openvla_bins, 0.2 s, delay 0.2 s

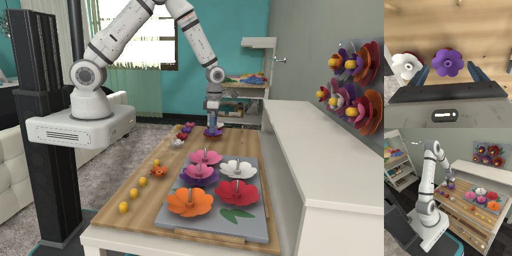R 93 -7 1030, -1 95 32, -20 31 -93, 94. Base. Camera 1148, 1 -95 -32

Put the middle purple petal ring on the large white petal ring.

128 136 130 128 128 128 218 128 128 128
